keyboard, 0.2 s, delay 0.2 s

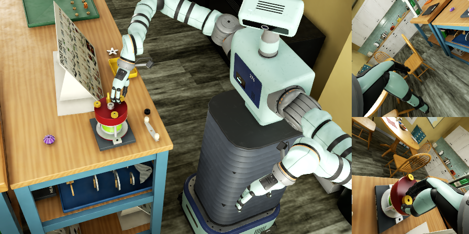R -124 1032 1055, 1 100 0, -50 1 -87, 22, tips 13 23 104, 20 58 105, 5 58 105. L 289 940 582, 0 100 0, 91 0 40, 81, tips 13 10 103, 18 -89 104, 3 -90 105. Base. Camera 1188, 6 73 68, 100 -8 0

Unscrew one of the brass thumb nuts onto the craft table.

R> a1 f1 w1 q23 x21 thumb 0 2 -1 index 0 -1 0 middle 0 -2 0
